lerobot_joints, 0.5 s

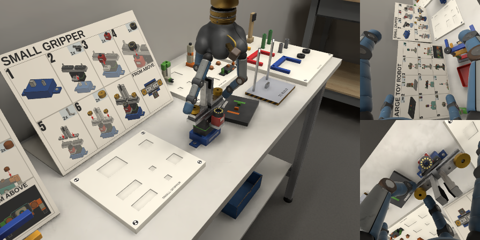R joints 44 80 -90 99 80 -92 49, 704 -207 974, 0 0 -100, 100 9 0, 28, tips 0 -23 179, 138 0 165, 1 24 179, -133 0 168. L joints 80 55 -49 98 102 -89 33, 659 499 1186, 51 -70 -50, -86 -48 -19, 195, tips 0 110 179, 110 0 179, 0 -110 179, -110 0 179. Torso joints 355. Camera 296 391 1387, 55 -60 -58, -75 -67 -1
{"right_j1.pos": 44.4, "right_j2.pos": 79.9, "right_j3.pos": -89.7, "right_j4.pos": 98.5, "right_j5.pos": 80.1, "right_j6.pos": -91.6, "right_j7.pos": 48.8, "right_grip.pos": 14, "right_thumb_x.pos": 0.0, "right_thumb_y.pos": -23.4, "right_thumb_z.pos": 179.1, "right_index_x.pos": 137.8, "right_index_y.pos": 0.0, "right_index_z.pos": 164.6, "right_middle_x.pos": 0.8, "right_middle_y.pos": 23.9, "right_middle_z.pos": 178.8, "right_ring_x.pos": -133.5, "right_ring_y.pos": 0.0, "right_ring_z.pos": 167.8, "left_j1.pos": 80.2, "left_j2.pos": 55.2, "left_j3.pos": -49.5, "left_j4.pos": 98.3, "left_j5.pos": 102.2, "left_j6.pos": -89.4, "left_j7.pos": 32.6, "left_grip.pos": 100, "left_thumb_x.pos": 0.0, "left_thumb_y.pos": 109.8, "left_thumb_z.pos": 178.8, "left_index_x.pos": 109.9, "left_index_y.pos": 0.0, "left_index_z.pos": 178.8, "left_middle_x.pos": 0.0, "left_middle_y.pos": -109.9, "left_middle_z.pos": 178.8, "left_ring_x.pos": -109.9, "left_ring_y.pos": 0.0, "left_ring_z.pos": 178.8, "t1.pos": 354.6}

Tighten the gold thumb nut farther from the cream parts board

{"right_j1.pos": 44.2, "right_j2.pos": 82.2, "right_j3.pos": -91.8, "right_j4.pos": 98.4, "right_j5.pos": 82.1, "right_j6.pos": -89.2, "right_j7.pos": -1.6, "right_grip.pos": 9, "right_thumb_x.pos": 0.0, "right_thumb_y.pos": -18.0, "right_thumb_z.pos": 179.3, "right_index_x.pos": 146.1, "right_index_y.pos": 0.0, "right_index_z.pos": 157.3, "right_middle_x.pos": 0.4, "right_middle_y.pos": 19.3, "right_middle_z.pos": 178.8, "right_ring_x.pos": -145.9, "right_ring_y.pos": 0.0, "right_ring_z.pos": 157.3, "left_j1.pos": 80.2, "left_j2.pos": 55.2, "left_j3.pos": -49.5, "left_j4.pos": 98.3, "left_j5.pos": 102.1, "left_j6.pos": -89.4, "left_j7.pos": 32.5, "left_grip.pos": 100, "left_thumb_x.pos": 0.0, "left_thumb_y.pos": 109.8, "left_thumb_z.pos": 178.8, "left_index_x.pos": 109.9, "left_index_y.pos": 0.0, "left_index_z.pos": 178.8, "left_middle_x.pos": 0.0, "left_middle_y.pos": -109.9, "left_middle_z.pos": 178.8, "left_ring_x.pos": -109.9, "left_ring_y.pos": 0.0, "left_ring_z.pos": 178.8, "t1.pos": 355.3}
